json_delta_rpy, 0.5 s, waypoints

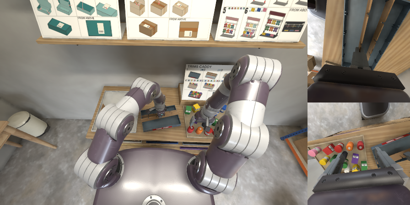R 344 -274 1047, 0 0 -100, 0 100 0, 94. L 455 -30 934, 1 -7 -100, 97 25 0, 2. Base. Camera 15 0 1753, 57 2 -82, 4 -100 0

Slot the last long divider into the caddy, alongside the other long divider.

{"right": {"position": {"x": 0.0, "y": 0.4, "z": 0.1}, "rotation": {"roll": -0.1, "pitch": -0.1, "yaw": 0.0}}, "left": {"position": {"x": -0.7, "y": -9.6, "z": -0.2}, "rotation": {"roll": -0.2, "pitch": 0.1, "yaw": -1.5}, "grip": 0.00}}
